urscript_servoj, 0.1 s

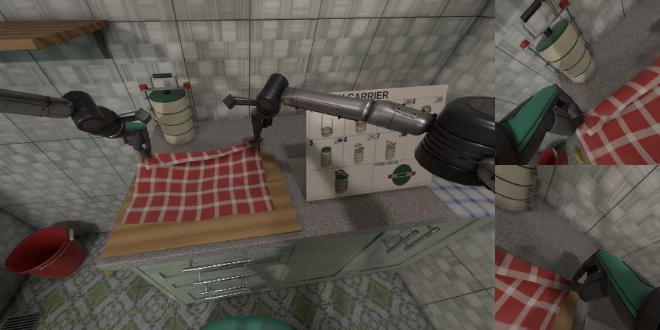R joints 93 22 -94 76 -120 62 -124, 631 -32 1002, 0 0 -100, 99 11 0, 0, tips 15 40 123, 17 54 124, 7 45 63, -10 43 56, -22 42 51. L joints -38 133 18 102 82 -28 59, 556 323 992, -1 -2 -100, -100 -8 1, 0, tips 16 -40 123, 16 -54 124, 6 -45 63, -10 -43 56, -22 -42 51. Torso joints 304. Base. Head 0 40. Camera 114 0 1364, 72 0 -69, 0 -100 0
servoj([1.6252, 0.3862, -1.6361, 1.3216, -2.0879, 1.0904, -2.1659]) # right
rq_move(255) # right
set_thumb([0.015, 0.040, 0.123]) # right
set_index([0.017, 0.054, 0.124]) # right
set_middle([0.007, 0.045, 0.063]) # right
set_ring([-0.010, 0.043, 0.056]) # right
set_little([-0.022, 0.042, 0.051]) # right
servoj([-0.6649, 2.3258, 0.3113, 1.7727, 1.4302, -0.4893, 1.0376]) # left
rq_move(255) # left
set_thumb([0.016, -0.040, 0.123]) # left
set_index([0.016, -0.054, 0.124]) # left
set_middle([0.006, -0.045, 0.063]) # left
set_ring([-0.010, -0.043, 0.056]) # left
set_little([-0.022, -0.042, 0.051]) # left
set_torso([0.304])
set_base([0.000, 0.000, 0.0000])
set_head([0.0011, 0.6995])

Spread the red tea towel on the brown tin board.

servoj([1.6272, 0.3933, -1.6370, 1.3385, -2.0914, 1.0954, -2.1563]) # right
set_thumb([0.020, 0.073, 0.105]) # right
set_index([0.024, 0.022, 0.105]) # right
set_ring([-0.010, 0.043, 0.055]) # right
set_little([-0.021, 0.042, 0.051]) # right
servoj([-0.6569, 2.3217, 0.3071, 1.7814, 1.4240, -0.4917, 1.0423]) # left
set_thumb([0.020, -0.074, 0.104]) # left
set_index([0.024, -0.021, 0.104]) # left
set_little([-0.021, -0.041, 0.051]) # left
set_base([0.000, 0.000, -0.0002])
